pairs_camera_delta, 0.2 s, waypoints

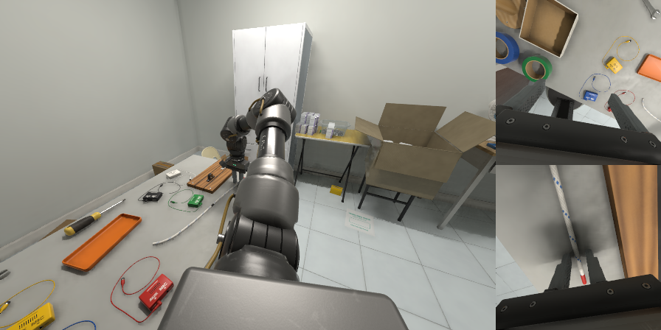R -49 83 850, 0 88 47, -85 -25 46, 26. L -470 174 89, 0 88 47, 14 -47 87, 110. Base. Head -82 28. Camera 1267, 0 -88 -47

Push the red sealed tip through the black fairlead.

R: position x=+0 y=+0 z=+0 rotation rx=+0.2 ry=-0.5 rz=-0.3 grip=-26 | L: position x=+0 y=+0 z=+0 | base forward=+1 left=+0 turn_left=+0.0 | head pan=+0.2 tilt=+0.0
